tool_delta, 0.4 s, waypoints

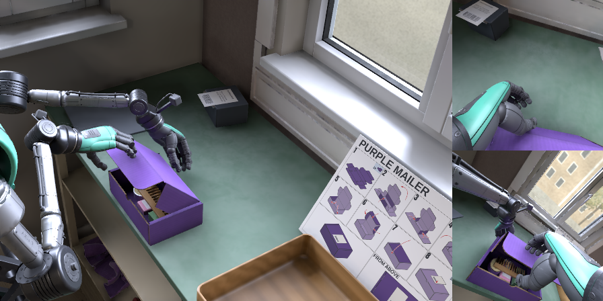R -233 954 1156, 34 92 20, 79 -39 47, 56, tips 15 11 124, 21 83 125, 4 81 125, -12 83 121, -28 85 109. L -72 1081 1282, 32 70 -64, -44 -48 -75, 30, tips 15 -24 125, 21 -69 126, 4 -70 125, -12 -70 122, -28 -72 109. Base. Camera 1141, 3 62 78, 100 -5 0

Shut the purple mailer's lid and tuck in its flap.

R500524503534505500499t500500500i500501500m500501500l501500500 L500500500500500499501t500501499m500500500l500500500 B500500500
